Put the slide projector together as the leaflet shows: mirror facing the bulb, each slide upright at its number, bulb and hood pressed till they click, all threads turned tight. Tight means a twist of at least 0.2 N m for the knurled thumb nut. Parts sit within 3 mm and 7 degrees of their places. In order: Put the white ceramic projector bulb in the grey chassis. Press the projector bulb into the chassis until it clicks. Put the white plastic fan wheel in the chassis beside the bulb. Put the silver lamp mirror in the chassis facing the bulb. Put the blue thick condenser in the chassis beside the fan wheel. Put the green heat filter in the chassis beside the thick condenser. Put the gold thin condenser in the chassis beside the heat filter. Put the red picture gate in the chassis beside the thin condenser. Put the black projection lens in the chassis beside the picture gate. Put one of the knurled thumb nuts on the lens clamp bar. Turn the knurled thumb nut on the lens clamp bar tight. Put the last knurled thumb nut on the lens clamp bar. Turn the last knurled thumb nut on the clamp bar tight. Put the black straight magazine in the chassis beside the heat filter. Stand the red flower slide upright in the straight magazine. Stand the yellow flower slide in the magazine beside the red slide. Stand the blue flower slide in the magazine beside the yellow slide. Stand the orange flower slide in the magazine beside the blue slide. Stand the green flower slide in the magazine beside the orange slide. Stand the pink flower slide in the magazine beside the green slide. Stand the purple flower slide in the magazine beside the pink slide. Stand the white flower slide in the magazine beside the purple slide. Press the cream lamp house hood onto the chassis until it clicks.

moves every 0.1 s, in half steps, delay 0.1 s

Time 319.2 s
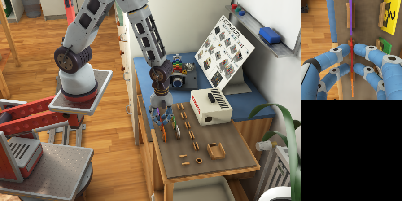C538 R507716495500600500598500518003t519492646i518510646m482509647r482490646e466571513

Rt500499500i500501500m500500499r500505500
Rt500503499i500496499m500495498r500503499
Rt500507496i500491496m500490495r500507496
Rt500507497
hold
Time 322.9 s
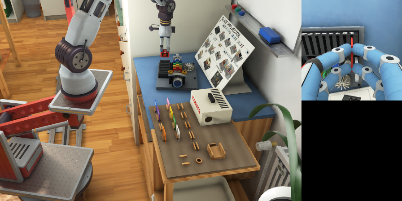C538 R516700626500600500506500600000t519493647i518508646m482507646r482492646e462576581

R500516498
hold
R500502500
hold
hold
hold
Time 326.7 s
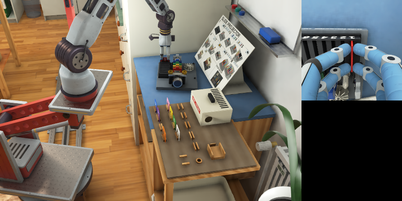C538 R516712626501600502502498600003t519492647i518510647m482509647r482490646e466580583

Rt500494500i500506500m500506500r500494500
Ri500504500r500495500
Rt500497500r500498500
hold
hold
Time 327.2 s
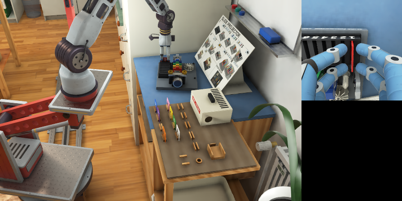C538 R516712626501600502502498600013t519486647i518515647m482515647r482485646e466580583

hold
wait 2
R500498500
R500496500
R500492500
R500484500
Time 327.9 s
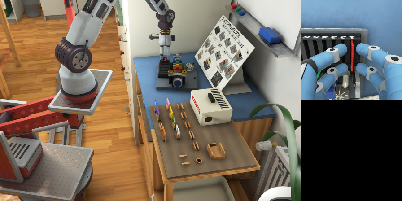C538 R516711626501600502502498600014t519485647i518515647m482515647r482485646e466580583

R500468500
R501450494500502500500
R500436476500508500500
R502440447500518500500
R502464411498532502500
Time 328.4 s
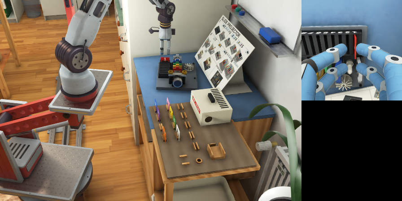C538 R516699622501600502507497600014t519485647i518515647m482515647r482485646e461575578

R504486384498542502500
R505496372500544500500
R504500370498544500500
R505502372498546500500
R503502372498546500500
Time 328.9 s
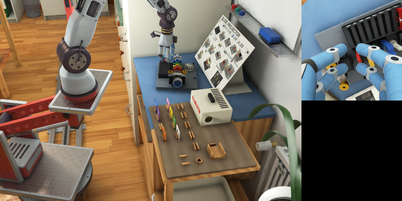C538 R517696587501600502548498588014t519485647i518515647m482515647r482485646e457565558

R502500370498546500500
R504502370498544502500
R504500370498544502500
R505502372498546500500
R505502372498546500500
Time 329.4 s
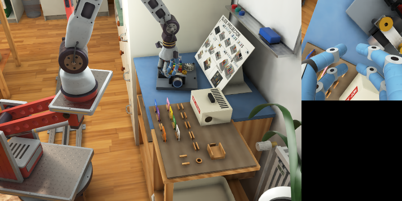C538 R518696556501600501577499564014t519485647i518515647m482515647r482485646e456563546

R506502370498546500500
R504500370498544502500
R504508378498542502500
R504524394498538500500
R504538418498528500500
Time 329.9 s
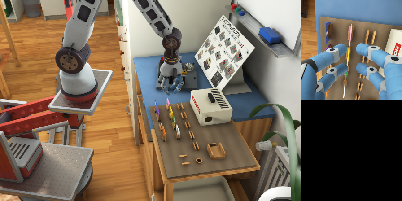C538 R519699519500600501597499524014t519485647i518515647m482515647r482485646e458564529

R503544455498514500500
R502540484498506500500
R500522498
hold
hold
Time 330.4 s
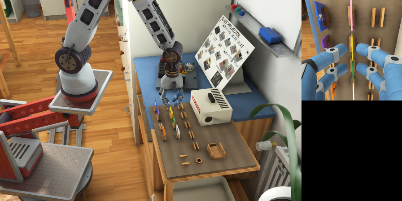C538 R519706513500600501599500517014t519485647i518515647m482515647r482485646e464567525

R502514500
R502528500
R502536500
R500534500498498498500
R502530500
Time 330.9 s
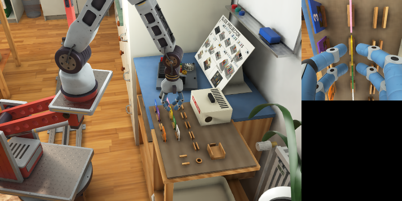C538 R519712513500600500598500517014t519485647i518515647m482515647r482485646e468570524

R500522500500500500500
R500512500
hold
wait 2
Rt500504500i500496500m500496500r500503500
Rt500506500i500495500m500494500r500505500
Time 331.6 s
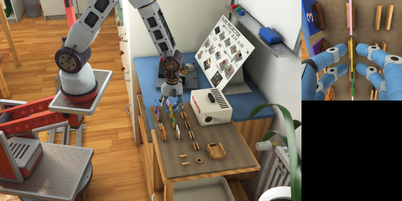C538 R519716513500600500598500518012t519486647i518514647m482514647r482486646e472572524

Rt500506500i500495500
Rt500506500i500495500m500494500r500505500
Rt500505500i500495500m500494500r500505500
Rt500501500i500494500r500505500
Rt500503499i500497499m500497499r500502500
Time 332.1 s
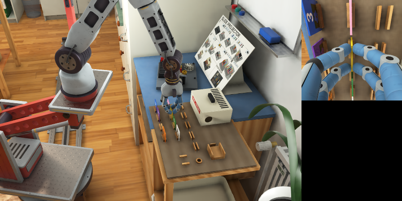C538 R519716513500600500598500518000t519493648i518509647m482508648r482491647e472572524

Rt500507497i500493496m500492496r500506497
Rt500509496i500491495m500490495r500509495
hold
hold
Rt500507497
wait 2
R500476500
R500450500
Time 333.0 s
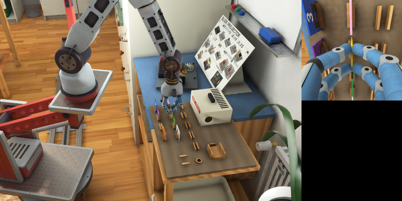C538 R519714513500600500598500518000t519493647i518508647m482507647r482492646e470571524

R500432500
R500430500
R500428502
R499428508500498500500
R499430533500488500500
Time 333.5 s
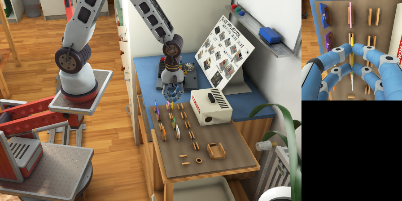C538 R519697514501600500598500518000t519494647i518508647m482507647r482492646e459564527

R500438563500478500500
R499464599500466502500
R495488624500456502500
R494500634500452500500
R495500636502452500500
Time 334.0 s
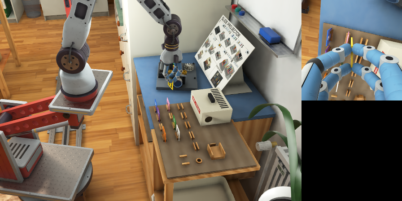C538 R518687541500600499587500549000t519494647i518508647m482507647r482492646e449559539

R497502638502452500500
R497502636502452500500
R497502636502450500500
R497502636502450502500
R495502638502452502500
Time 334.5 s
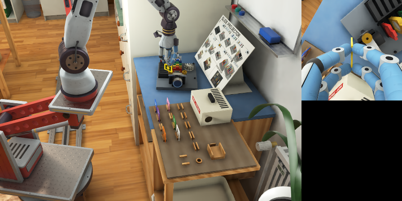C538 R518687574501600499560500580000t519494647i518508647m482507647r482492646e450561549

R495502638502452500500
R495502638502452500500
R496504634502452500500
R496518622502456500500
R498536604502464500500
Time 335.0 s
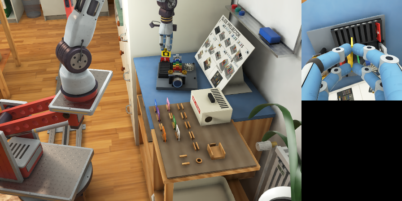C538 R516688613501600499516500599000t519494647i518508647m482507647r482492646e456568569

R500554565502478500500
R500562528502490500500
R501550506
R500532500
R500520500
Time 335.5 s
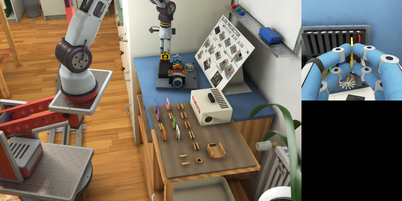C538 R516700622501600500506500600000t519494647i518508647m482507647r482492646e461574578

R500514500
R500508500
hold
hold
hold
R498500498499498494500
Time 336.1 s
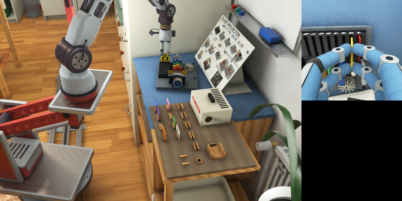C538 R516703622501600500506500600000t519494647i518508647m482507647r482492646e463575579

R493502497500494486500
R490504500501492482500
R490506500499496482500
R492508501500498488500
R496508501
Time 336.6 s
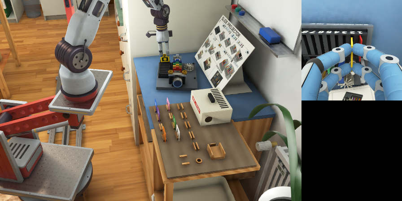C538 R515704622512599500502499600000t519494647i518508647m482507647r482492646e459573579

R498506500500500498500
R496504501
R496502501
R498502500501500504500
R504502499502500510500
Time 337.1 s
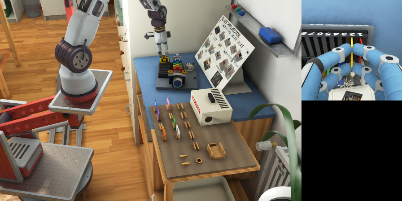C538 R514705622515599501501499600000t519494647i518508647m482507647r482492646e458573579

R510506498500500516500
R512506498501500518500
R510508500500500514500
R506508501502500510500
R504510497
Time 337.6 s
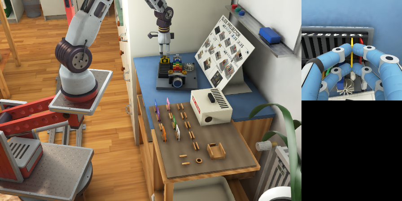C538 R516707622502600501501499600000t519494647i518508647m482507647r482492646e464577580

R501508496504500499500
R500510498506500499500
R499510496506500499500
R500510498
R500508500
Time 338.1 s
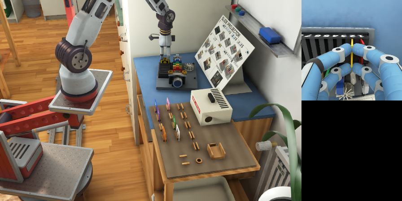C538 R516709621501600505502495600000t519494647i518508647m482507647r482492646e465577579

R500508500
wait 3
Rt500504498i500495498m500495498r500504498
Rt500501500i500499500m500499500r500501500
Rt500499500i500501500m500501500r500499500
Rt500499500
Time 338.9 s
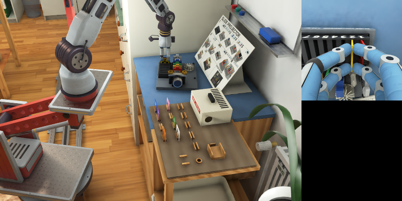C538 R516711621501600505502495600001t519493647i518510647m482508647r482491647e466578579

Rt500499500i500501500m500501500r500499500
Rt500499500r500499500
Rt500496500i500504500m500504500r500496500
Rt500492499i500507499m500508499r500493500
Rt500494499i500506499m500506499r500494500
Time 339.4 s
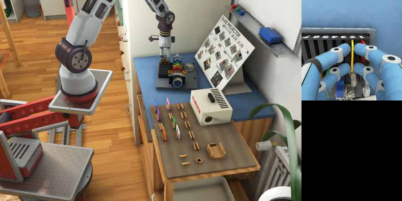C538 R516711621501600505502495600006t519490647i518512647m482510647r482489646e466578579

Rr500497500
hold
Rm500503501r500501500
Ri500503501
R500500500
Rm500503501
R502498498m500503501
R501496496i500503501
R499494496i500502501
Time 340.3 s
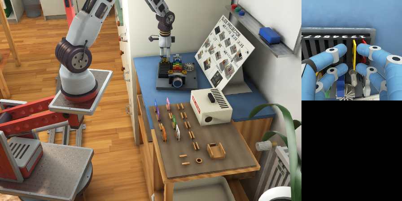C538 R516710621501600505502495600016t519485646i518516646m482515646r482485646e465577579

R499482496i500499500m500499500
R499462496i500497500
R498444486500506500500
R495436464500516500500
R489444431498528502500
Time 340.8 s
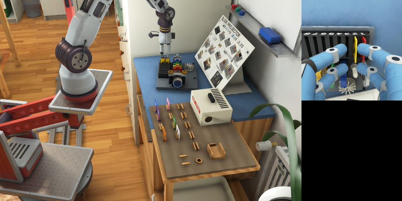C538 R516703619502600505503495600015t519485646i518516647m482515647r482485646e462573575

R484472395498544502500
R480496372498554502500
R479504364496558503500
R479504364496558503500
R481504363496558501500
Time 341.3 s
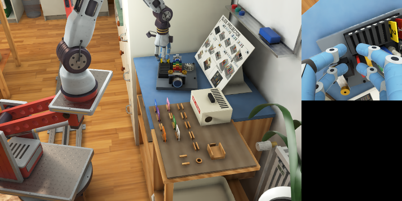C538 R511696591502600504543496590014t519485646i518515647m482515647r482485646e454564559

R481504361496558501500
R479504364496558503500
R479504364498558502500
R481504363498558502500
R482510367496556503500
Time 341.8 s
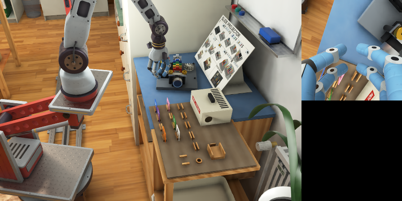C538 R506697554502600502583498555014t519485646i518515647m482515647r482485646e448559543

R483520379496550503500
R488532407498540502500
R494542448498522502500
R497540482498508500500
R499522496
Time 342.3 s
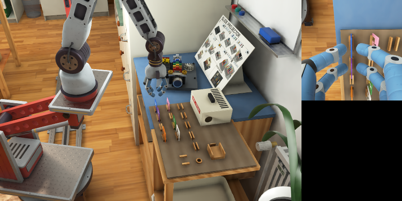C538 R501705527500600501598500518014t519485646i518515647m482515647r482485646e454561532

hold
hold
hold
R502516502
R502530502
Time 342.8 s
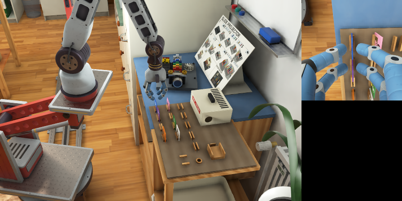C538 R501706527500600500598500518014t519485646i518515647m482515647r482485646e454562532

R502536500
R500532500
R500530500
R500524500
R500512500
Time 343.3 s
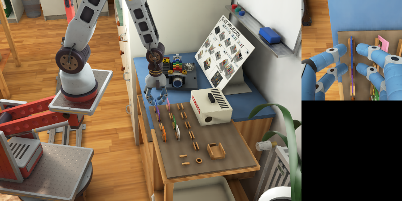C538 R502715527500600500598500518014t519485646i518515647m482515647r482485646e464566531

hold
R500500500
hold
Rt500501500i500498500m500498500r500501500
Rt500504500i500494500m500495500r500505500
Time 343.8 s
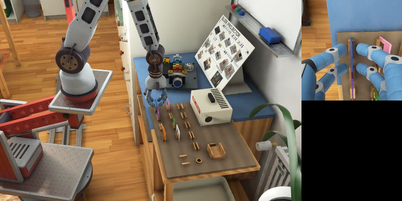C538 R502716527500600500598500518014t519485646i518515647m482515647r482485646e464567531

Rt500504500m500495500
Rt500504500i500494500m500494500r500505500
Rt500504500i500494500m500494500r500505500
Rt500504500i500494500m500494500r500505500
Rt500504500i500498499m500498499r500502500
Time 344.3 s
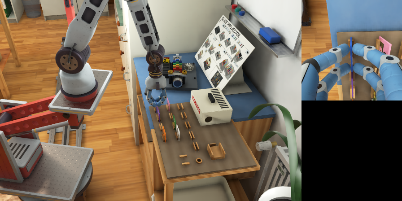C538 R502716527500600500598500518002t519490646i518508647m482509647r482491647e464567531

Rt500502499i500494497m500495497r500505498
Rt500505497i500490495m500490495r500509495
hold
Ri500491496m500491496r500508496
R500496500
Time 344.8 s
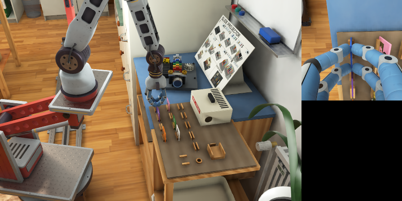C538 R502716527500600500598500518000t519492646i518507647m482507646r482492646e464567531

R500478500
R500454502m500492497
R501438504498498500500
R502430510498496500500
R505430536500484500500
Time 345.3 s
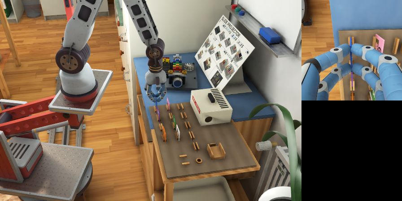C538 R502708527500600500598500518000t519492646i518506647m482507647r482492646e456562532

R510434565502472502500
R515452599500460502500
R518468619500450500500
R520476628502446500500
R520476629502446500500
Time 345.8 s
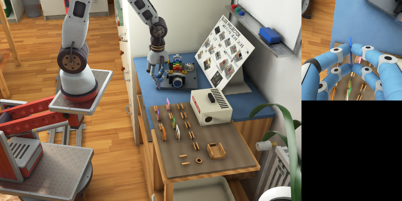C538 R505692551500600499586500550000t519492646i518506647m482507647r482492646e444558543

R520476630502446502500
R520476630502444502500
R520478628502444500500
R520478628502446500500
R520478630502446500500
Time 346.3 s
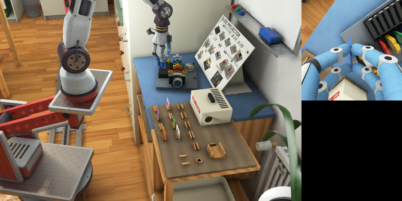C538 R510686582500600499555500583000t519492646i518506647m482507647r482492646e447560553

R520480628502446500500
R518494619502450500500
R515516601502458502500
R510544563502472502500
R504564528502488500500
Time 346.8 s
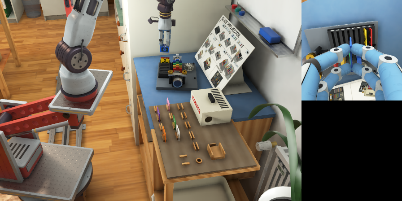C538 R515684614500600500512500599000t519492646i518506647m482507647r482492646e454566568

R503570506
R502564500
R500546498
R500530500
R500518500
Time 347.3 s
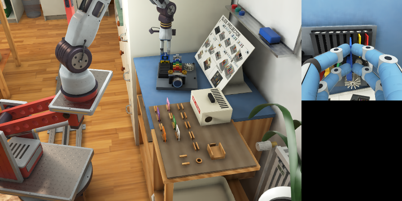C538 R516700618500600500506500600000t519492646i518506647m482507647r482492646e461573575

R500514500
hold
hold
R500500498
hold
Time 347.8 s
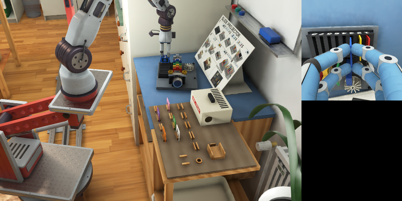C538 R516703618500600501506499600000t519492646i518506647m482507647r482492646e462574576

R500500500
hold
R498500502499500494500
R494504501502502486500
R492504501503502481500
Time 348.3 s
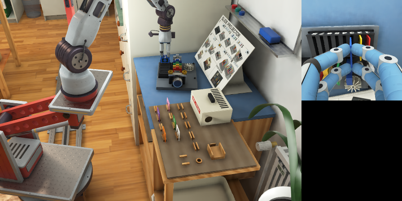C538 R516703618503600500506499600000t519492646i518506647m482507647r482492646e462574576

R490506502501502482500
R492506503500500488500
R496508501
R498508500
R496506501
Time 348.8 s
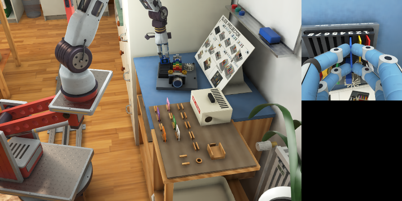C538 R515705618514599502507498600000t519492646i518506647m482507647r482492646e458572577

hold
R498502498500500502500
R502502500499500508500
R508504499500500516500
R512506500501500520500
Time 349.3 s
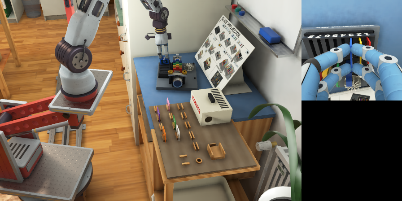C538 R515706618508600501507498600000t519492646i518506647m482507647r482492646e460573577

R510508498500500516500
R506510501501500508500
R504508499503500504500
R501510496504500501500
R501510496506500499500
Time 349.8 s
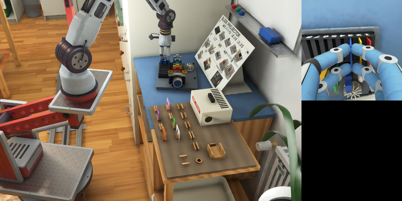C538 R516708618500600503507497600000t519492646i518506647m482507647r482492646e464576577

R502510498
R500510498502500500500
R500510498502500500500
hold
R500502500
